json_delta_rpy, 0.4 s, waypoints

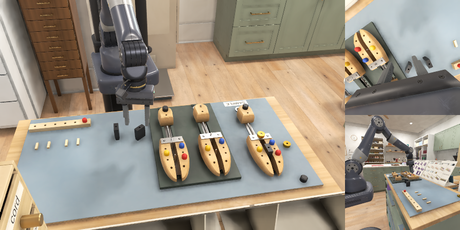R 574 -25 139, 15 -6 -99, -37 -93 0, 53. Base. Camera 1285 -153 766, -72 25 -64, 32 95 1

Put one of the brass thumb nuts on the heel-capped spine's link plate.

{"arm": {"position": {"x": 44.5, "y": -135.2, "z": -0.4}, "rotation": {"roll": -2.3, "pitch": -5.0, "yaw": -6.3}, "grip": 0.42}, "base": {"forward": 0.0, "left": 0.1, "turn_left": 0.0}}
